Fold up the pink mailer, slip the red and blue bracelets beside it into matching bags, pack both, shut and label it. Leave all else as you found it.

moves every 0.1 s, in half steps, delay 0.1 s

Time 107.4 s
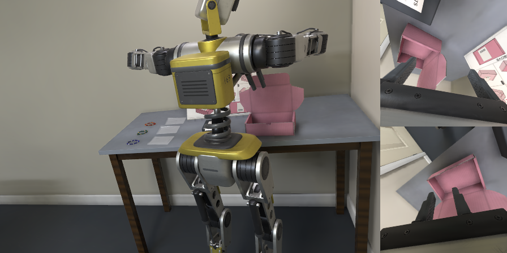C520 R561584563526596490424527559037e614544539 L530598602557582505500494600110e429537603

R474474500e478468520 L467466531498554508500
R493494500494502501500 L466462533498558508500
L461458537498564508500
R503502499500500500500 L458456538498566508500
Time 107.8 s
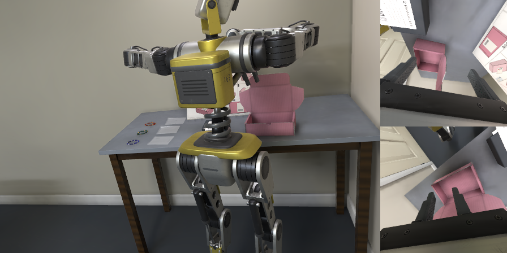C520 R556579563524595480426531559037e608536544 L522590610550585482540496592110e426533600

R500500500 L471470524497546505500
L489488507499520502500
L498500499
hold
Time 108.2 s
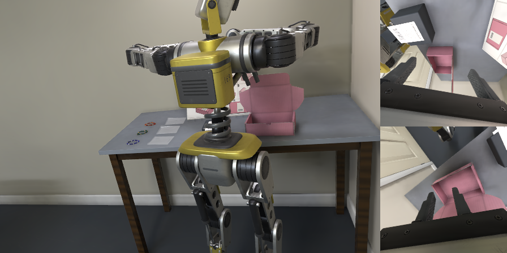C520 R556579563524595480426531559037e608536544 L517584614541586468563499578110e429532602

hold
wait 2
L498502499
hold
hold
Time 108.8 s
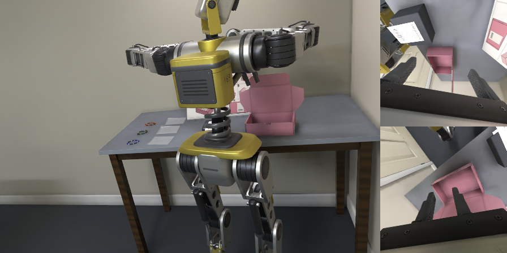C520 R556579563524595480426531559037e608536544 L517585614540586469563499578110e429532602

hold
B500500501
B500500505
B500500511
R500500500 B500500517
B500500523
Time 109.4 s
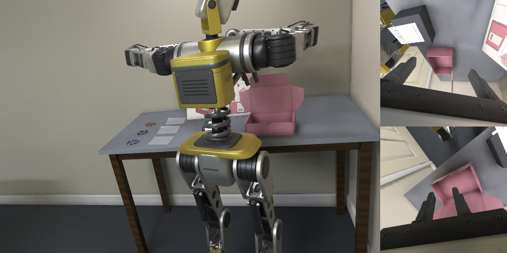C520 R555579564524595481425531558037e607536546 L515585614541586469561499579110e427532601

B500500529
B500500535
B500500540
L497500501 B500500546
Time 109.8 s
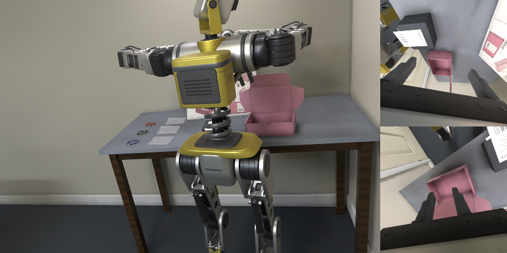C520 R550579567526595483420531552037e603536553 L506585614543586473555499584110e419532594

B500500551
R497500501 B500500556
B500500560
B500500565
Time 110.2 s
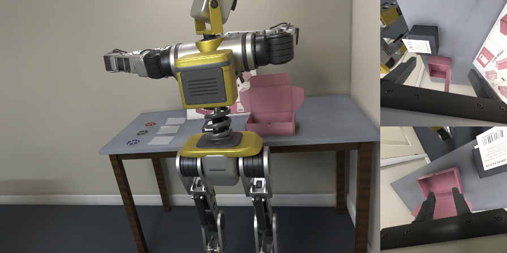C520 R540579572528595487414531539037e594536567 L489585612547586480542499591110e406532579

B500500569
B500500572
B500500575
B500500579
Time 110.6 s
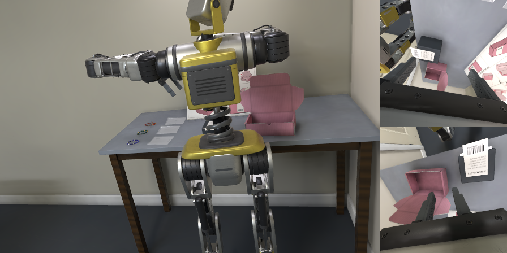C520 R527579576530595492408531524037e579536582 L470585607550586488525499597110e393532557

B500500582
B500500583
B500500584
B500500586
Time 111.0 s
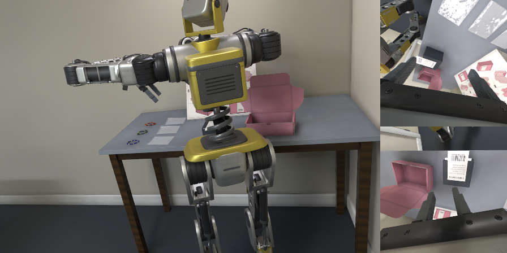C520 R506579578531595500405531499037e558536596 L443585592551586502499499600110e383532527

B500500588
L499500497 B500500588
B500500587
B500500587
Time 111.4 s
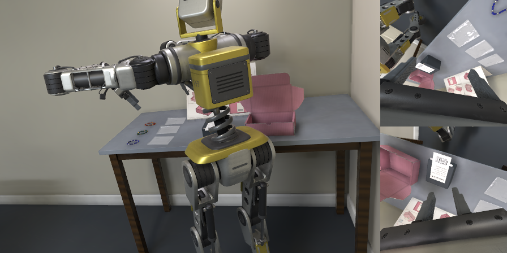C520 R489579575530595507408531477037e532536605 L425585575550586513476499597110e381532493

B500500586
B500500585
B500500583
B500500581
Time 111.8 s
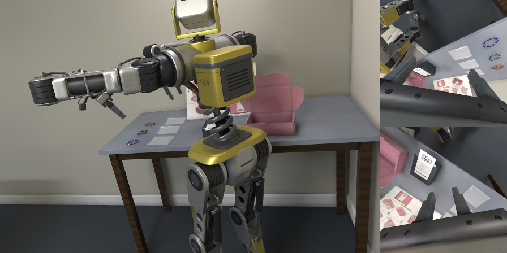C520 R469579565527595515418531452037e505536607 L407585547544586527450499586110e387532460

B500500578
B500500576
L499500502 B500500572
B500500569
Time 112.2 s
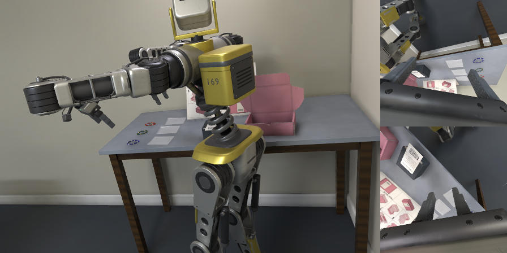C520 R455579554523595521431531434037e480536603 L399585521536586536431499572110e400532432

B500500564
L502500501 B500500560
B500500555
B500500551
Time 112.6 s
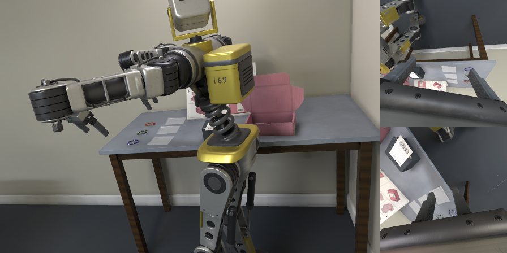C520 R446579542518595525445531422037e461536595 L397585500529586542418499558110e415532412

B500500546
B500500540
B500500534
R501500503 L499500502 B500500529
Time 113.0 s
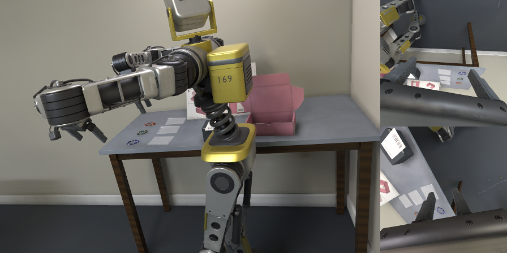C520 R441579533515595528456531416037e449536587 L399585485523586546412499547110e428532400

B500500523
B500500517
L501500503 B500500510
B500500505
